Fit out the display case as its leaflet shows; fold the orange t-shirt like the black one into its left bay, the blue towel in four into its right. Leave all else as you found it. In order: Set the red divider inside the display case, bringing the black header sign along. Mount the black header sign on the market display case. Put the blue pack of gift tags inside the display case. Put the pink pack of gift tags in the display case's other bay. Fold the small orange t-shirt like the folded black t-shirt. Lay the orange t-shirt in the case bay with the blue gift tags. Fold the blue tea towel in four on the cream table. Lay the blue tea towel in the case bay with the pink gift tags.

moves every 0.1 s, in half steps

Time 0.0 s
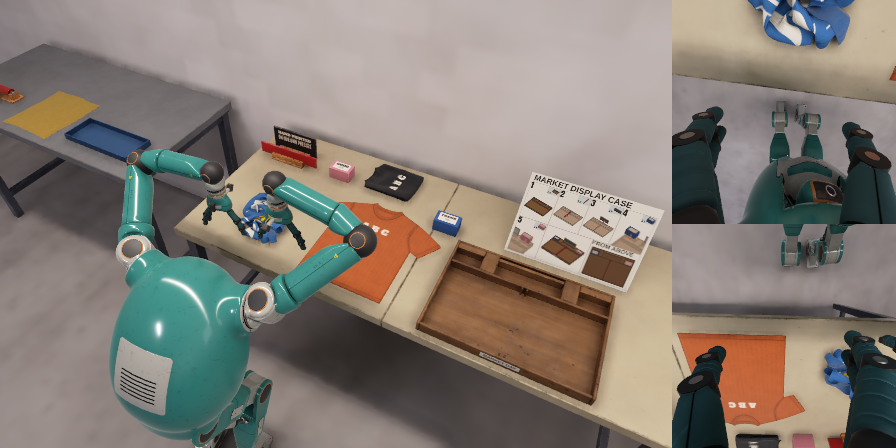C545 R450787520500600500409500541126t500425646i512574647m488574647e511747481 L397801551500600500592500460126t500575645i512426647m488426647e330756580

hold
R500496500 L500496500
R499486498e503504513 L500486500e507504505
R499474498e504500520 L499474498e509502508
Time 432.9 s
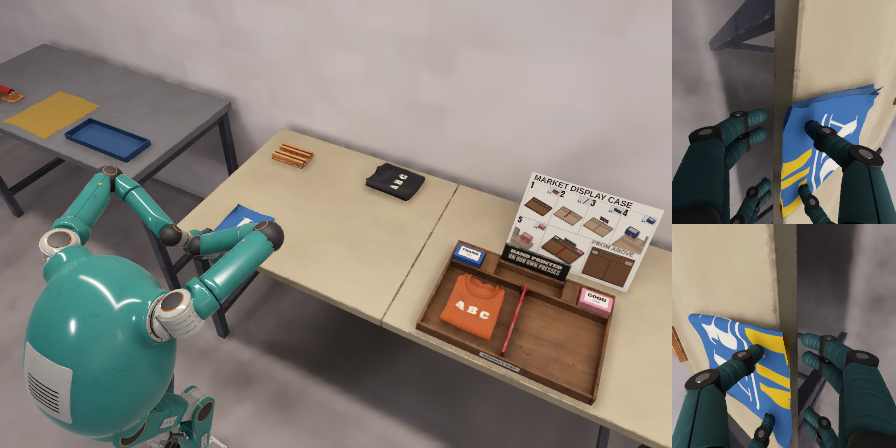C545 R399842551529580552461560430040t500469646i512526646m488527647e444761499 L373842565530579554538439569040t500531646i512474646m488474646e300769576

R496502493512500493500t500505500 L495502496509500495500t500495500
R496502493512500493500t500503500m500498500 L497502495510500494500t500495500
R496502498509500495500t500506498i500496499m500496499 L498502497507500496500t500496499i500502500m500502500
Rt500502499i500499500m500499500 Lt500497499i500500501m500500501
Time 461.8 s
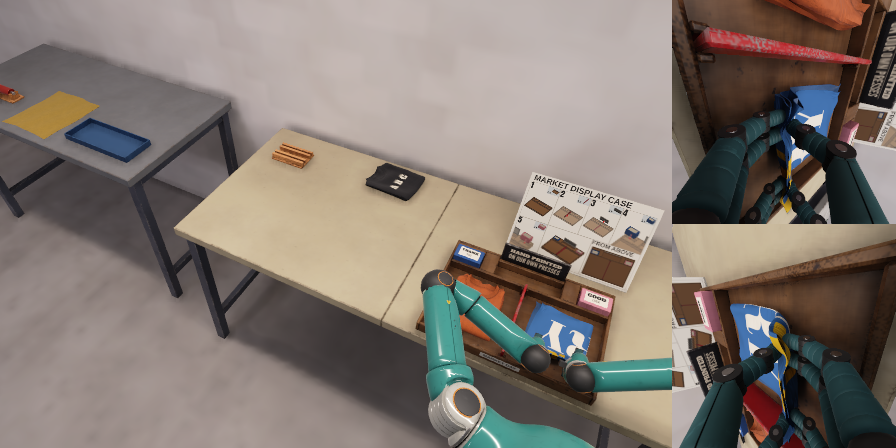C545 R667828433533574558464567435000t500491647i512506648m488506648e710751379 L640828447533575558537434565000t500510647i512494648m488494648e562762453

L499502498500500500500
hold
hold
R499498494503500498500 L495498496503500498500
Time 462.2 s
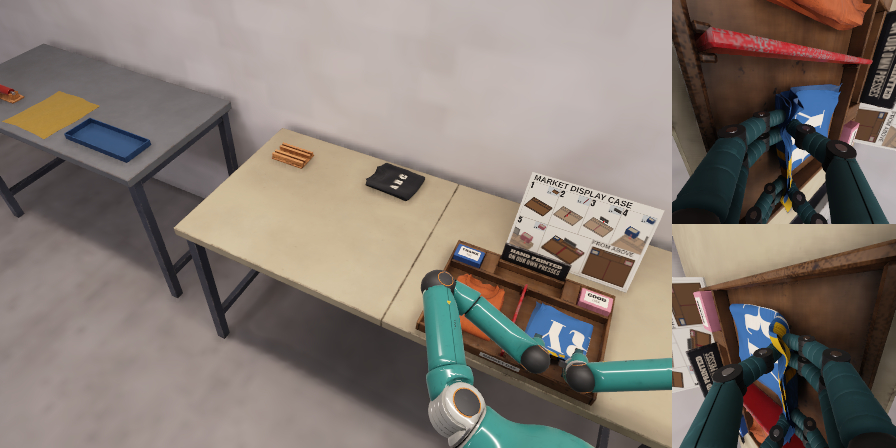C545 R667828433533574558464567435000t500491647i512506648m488506648e710751379 L640827447533574558536433565000t500510647i512494648m488494648e562762453

R495496487506500499500 L492496491507500496500
R492496486508500498500 L490498487507500496500
R492496486507500496500 L492498486507500496500
R492498486507500496500 L492498486507500496500
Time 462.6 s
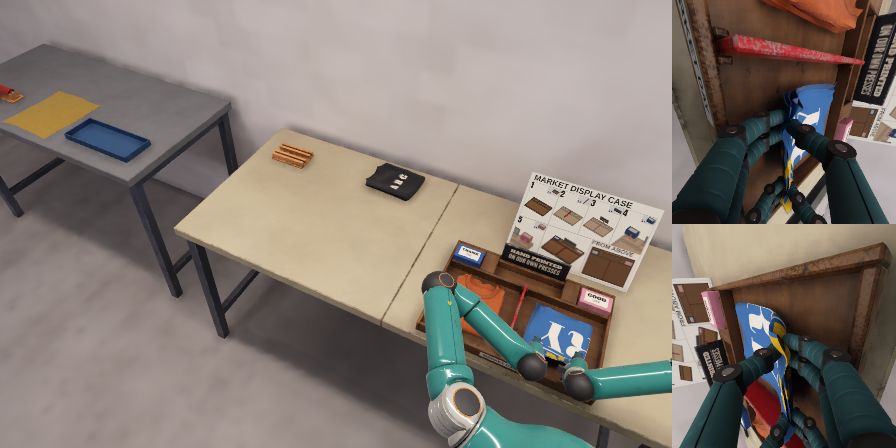C545 R665827431535571562465571439000t500491647i512506648m488506648e709752380 L638827445535571562535429561000t500510647i512494648m488494648e563764453

R493498488507500496500 L490498487507500496500
R497498490 L493498492
hold
hold
hold
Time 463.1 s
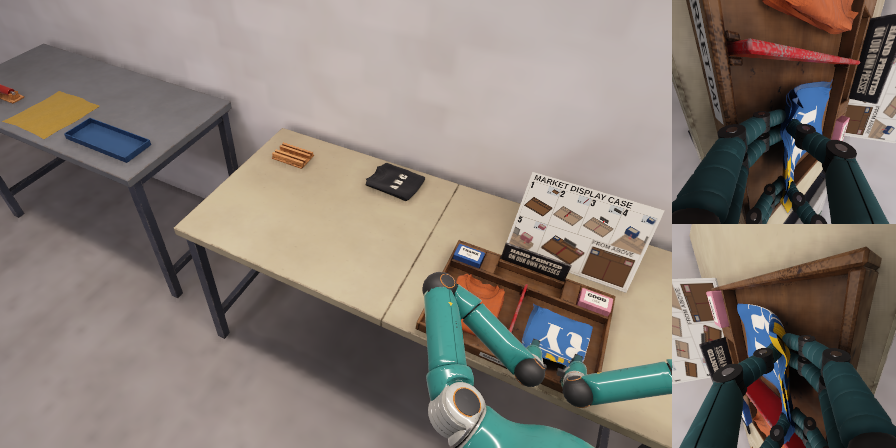C545 R664826429536568564467573441000t500491647i512506648m488506648e707752380 L637826443536568564533427559000t500510647i512494648m488494648e564765453

hold
hold
hold
hold
hold
R500500500
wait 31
R503496505t500514494i500490496m500489495 L503496505t500485494i500510495m500511495e502490499
R505492509t500510495i500494496m500493496 L505492509t500490496i500506497m500507497
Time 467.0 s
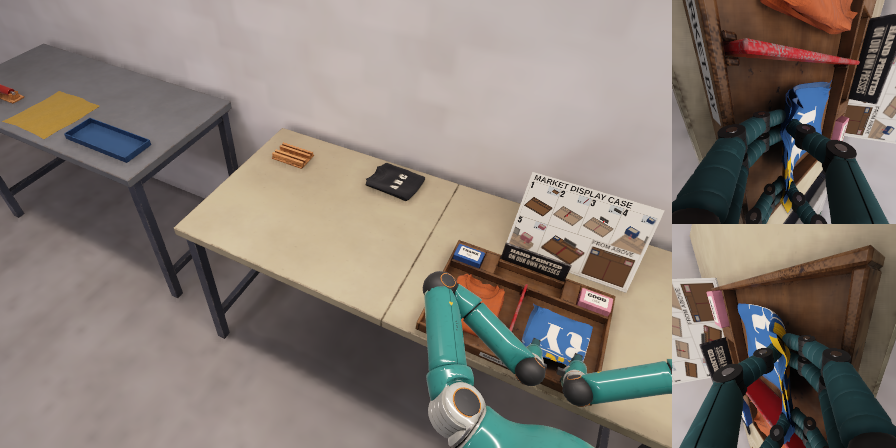C545 R664826429536568564467573441000t500491647i512506648m488506648e707752380 L638826443536568564533427559000t500510647i512494648m488494648e564764453

R507492508498500501500t500497498i500506499m500506498 L505492509498500501500t500503498i500493498m500494498
R504494507497500502500t500500499i500502499m500502499 L503492505497500502500t500500499i500497499m500498499
R503494505497500502500t500491499i500510500m500511499 L502494503497500502500t500509499i500489499m500489499
R502494503497500502500t500495500i500505500m500506500 L502494503497500502500t500504500i500495500m500495500
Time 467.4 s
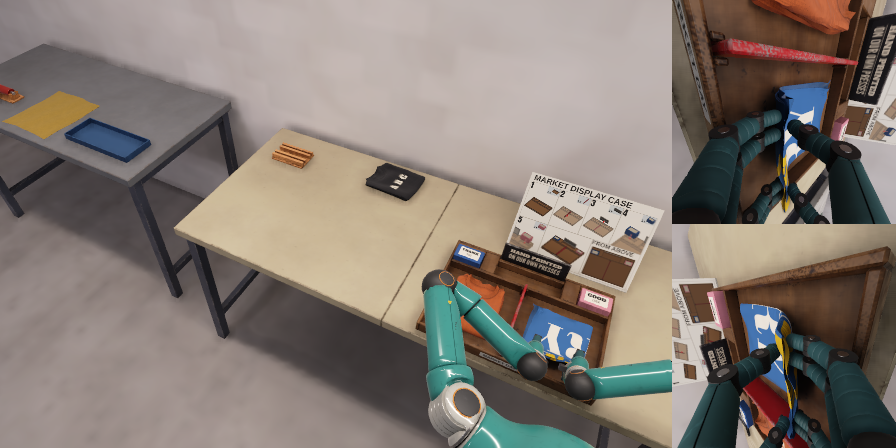C545 R665825431535570562466572439009t500486645i512512647m488512647e709750379 L638825445535570562534429561010t500514646i512487646m488487647e563762453

R501494502495500503500t500489500i500511500m500512500 L502494503495500503500t500511500i500489500m500488500
R499496503492500507500t500497500i500504500m500503500 L502494503493500504500t500503500i500496500m500496500
R500496500490500506500t500490500i500510500m500510500 L500496500490500506500t500510500i500490500m500490500
R500496496488500507500t500497500i500504500m500503500 L497498495488500507500t500503500i500496500m500497500
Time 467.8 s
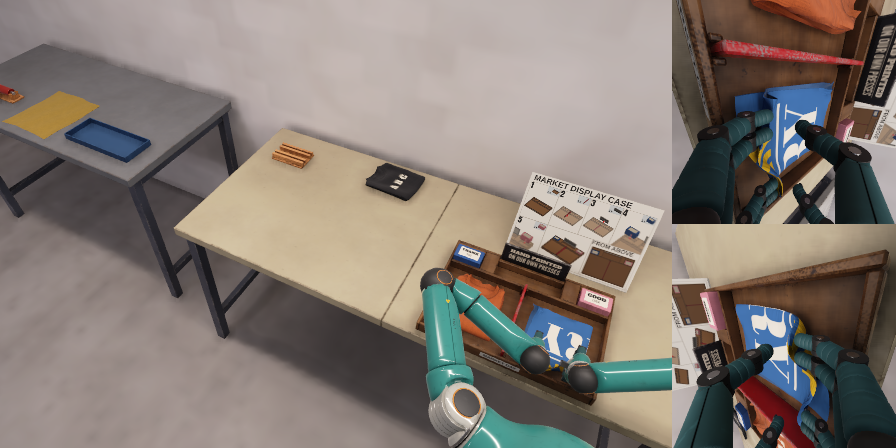C545 R665824431532575557463566435026t500478646i512521647m488521647e710749378 L638824445532575558537434565027t500523646i512479646m488479647e561760453

R495496491488500507500t500492500i500509500m500509500 L495496491488500507500t500508500i500492500m500492500
R493496488488500507500m500506500 L494496490488500507500
R490496487488500507500t500495500 L492496486488500507500
R489496486488500507500 L490496483488500507500
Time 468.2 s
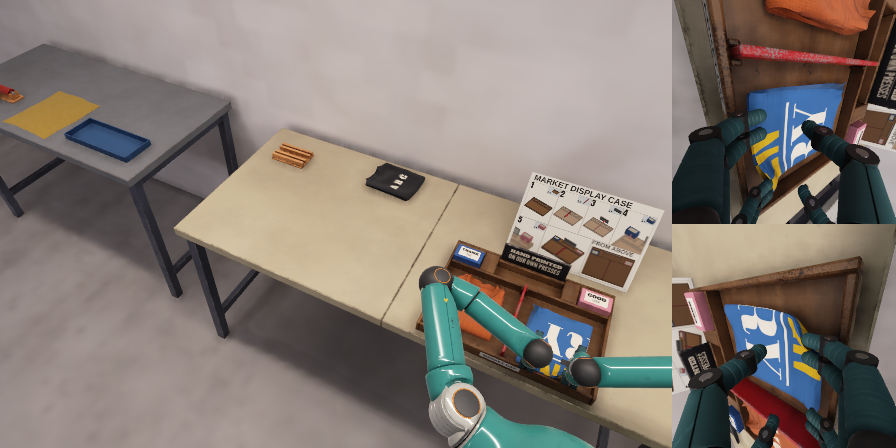C545 R664823428528582550460558429039t500472646i512527647m488527647e712748376 L637823442528581551540442571039t500528646i512473646m488473647e560758453

R490496483488500507500 L489496481488500507500
R489496481488500507500 L490496483488500507500
R490494483488500507500 L491492484488500507500e500484496
R494492485490500506500e501486495 L492490486490500506500e499480498
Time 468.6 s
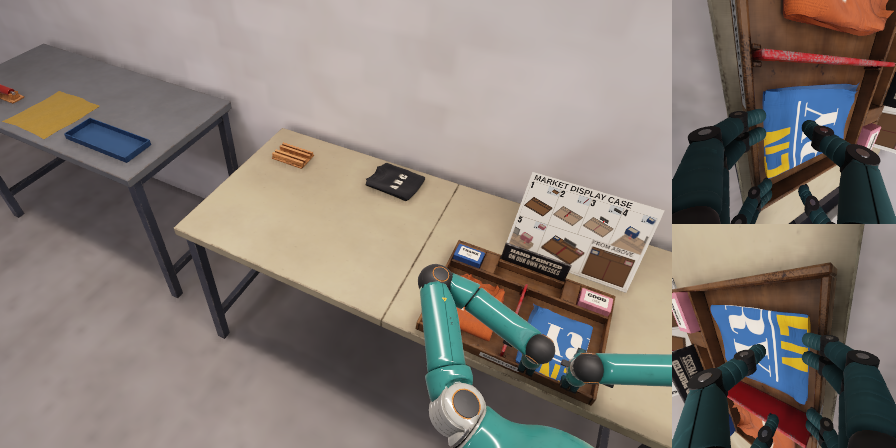C545 R661822424524587543457549424040t500471646i512528647m488528647e712746375 L634822438524587543543451576039t500529646i512472646m488472647e559755452

R498492492493500504500 L495494491493500504500
R498496497
hold
L500500500
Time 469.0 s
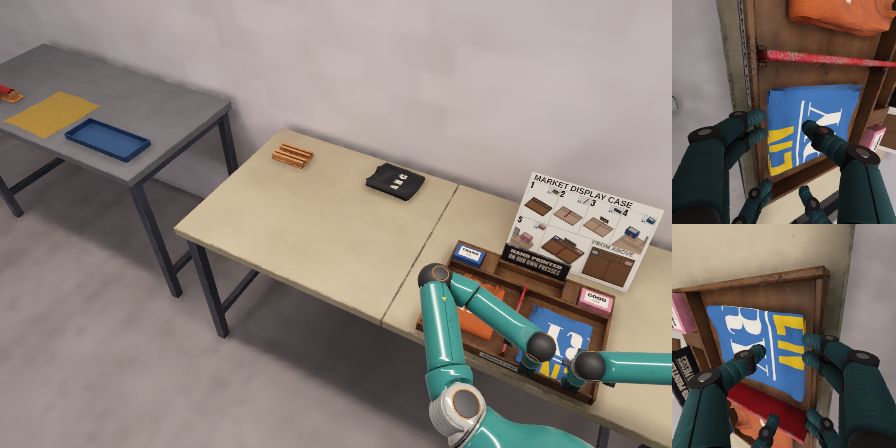C545 R661821423523588541457547423040t500471646i512528647m488528647e713745374 L634821437523588541543453577039t500529646i512472646m488472647e559754452

R500494500t500496500i500504500m500504500 L498494501t500504500i500496500m500496500
R505468497495500503500t500488500i500512500m500512500 L493468504495500503500t500512500i500487500m500488500
R512442493490500506500t500488500i500512500m500512500 L489440509490500506500t500513500i500487500m500487500
R517430490488502507500t500491500i500509500m500509500 L484430512488500507500
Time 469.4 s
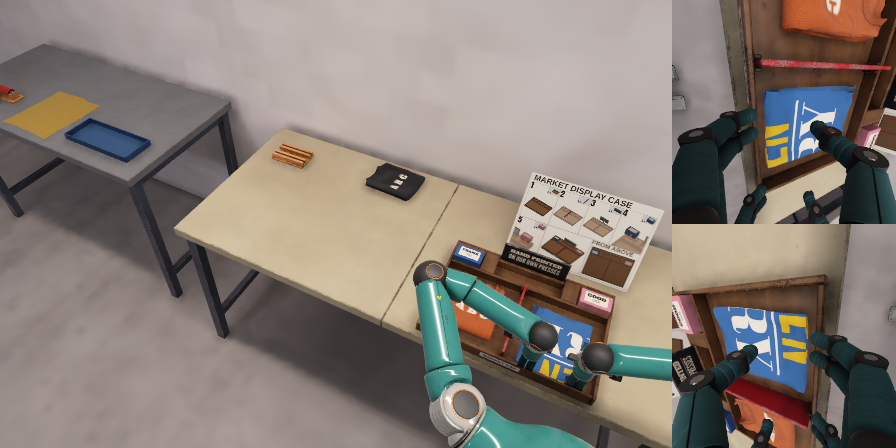C545 R662815422521590538456543421057t500462646i512536647m488536647e714741371 L633815438521590538544457579057t500538646i512463646m488464647e556750451

R519432489487500505500t500498500i500502500m500502500 L480432514489500509500t500502500i500498500m500498500
R523436489489500504500t500492500i500508500m500508500 L477434516492500507500t500508500i500492500m500492500
R527438487493500504500t500484500i500516500m500516500 L473438518493500504500t500515500i500484500m500484500
R532440483495500503500t500480500i500520500m500520500 L470440520495500503500t500520500i500480500m500480500e458476483
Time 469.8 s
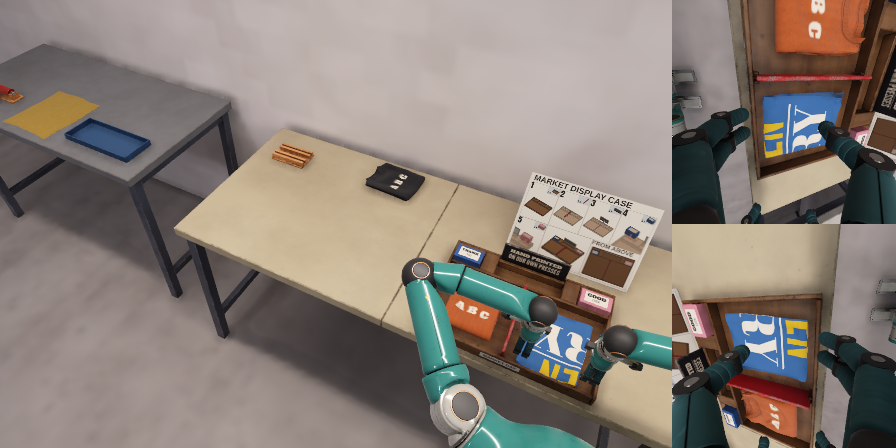C545 R668799419517594531454535418083t500449646i512549647m488549647e719735363 L626799441517594531546465581084t500551646i512450647m488450647e547744448

R535440481495500503500 L468442521495500503500e458474480
R539442479495502503500 L466444525495500503500
R544446476495502503500e520480451 L462446527495498503500
R549448476494500501500e521482448 L457448530495500503500
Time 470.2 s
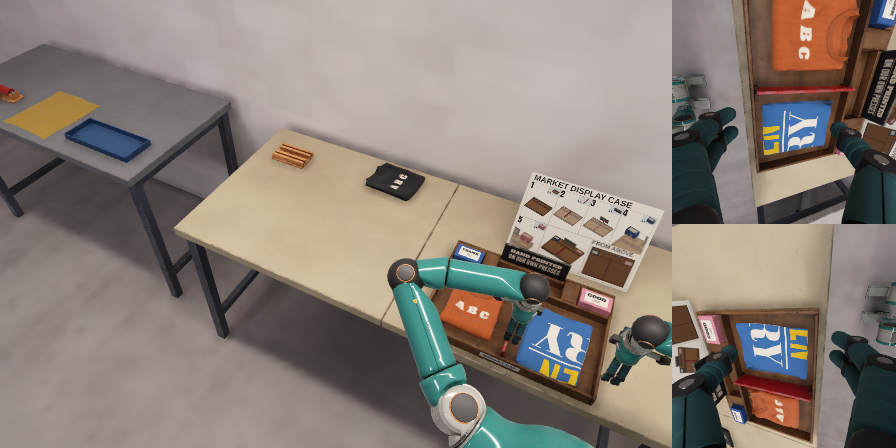C545 R675788415515595528453531418104t500439646i512560647m488560647e724731353 L620788446516595527546469583105t500562646i512440647m488440647e538739444

R552450474492500502500 L455450531496500505500
R555452472493500504500 L453452535494500506500
R555456472495500503500 L455456534495500503500
R536474483 L470474520497500502500
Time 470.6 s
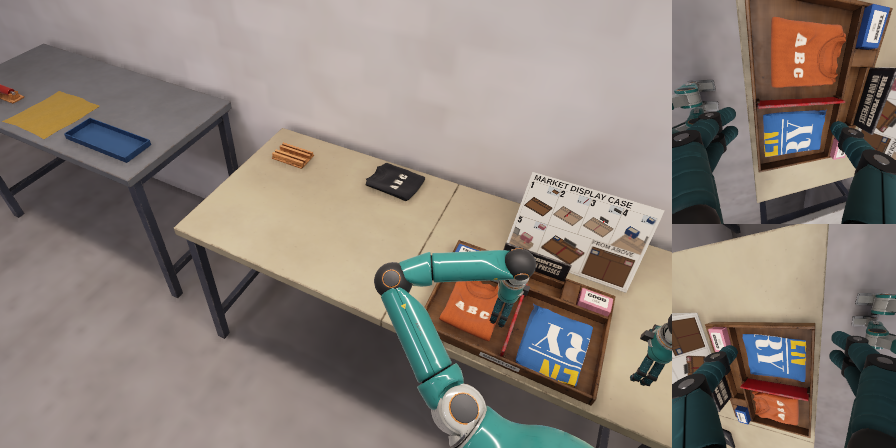C545 R688777408513596523453526416105t500438646i512560647m488560647e729730341 L608777453513596523547473584105t500562646i512440647m488440647e529739440

hold
R501500502
hold
hold
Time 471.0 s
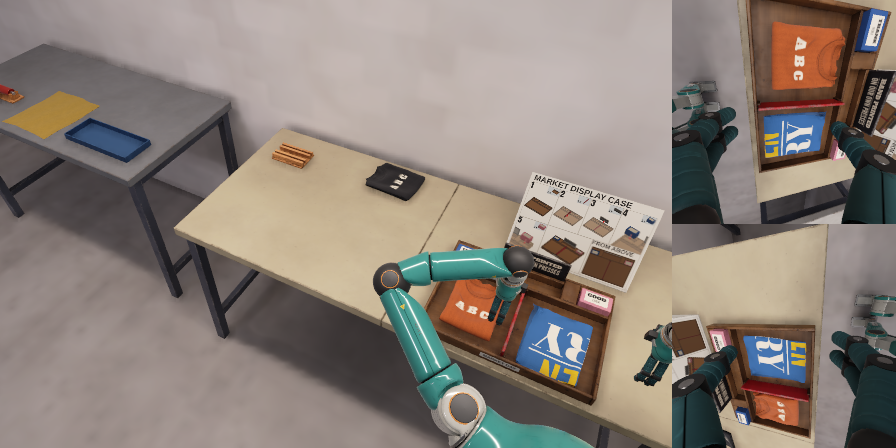C545 R689777408513596523453526416105t500438646i512560647m488560647e730730340 L608777453513597523548474584105t500562646i512440647m488440647e529739440

L500500500
hold
hold
hold
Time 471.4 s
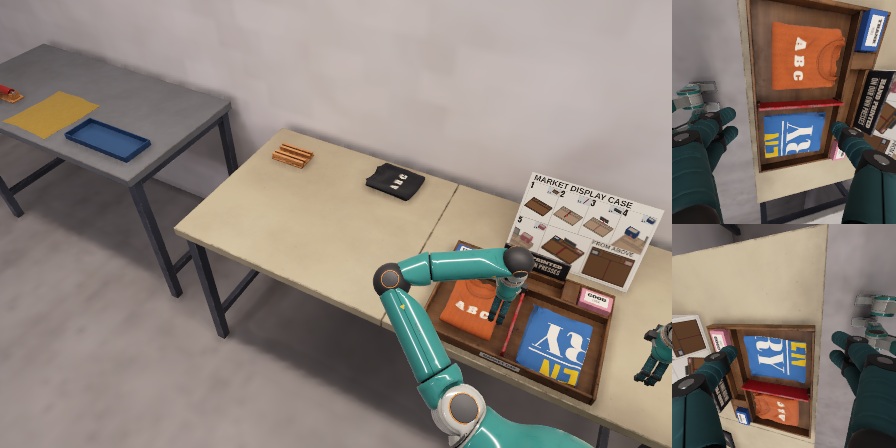C545 R689777408513596523453526416105t500438646i512560647m488560647e730730340 L608777453513597523548474584105t500562646i512440647m488440647e529739439

hold
hold
hold
hold
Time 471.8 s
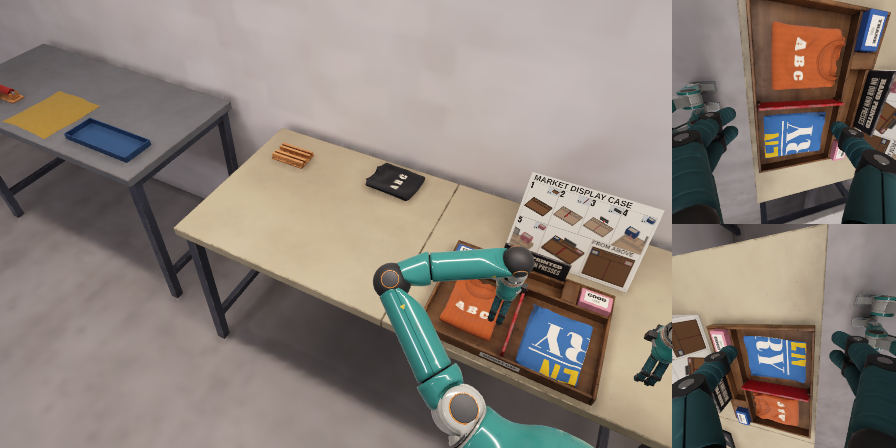C545 R689777408513596523453526416105t500438646i512560647m488560647e730730340 L608777453513597523548474584105t500562646i512440647m488440647e529739440

done
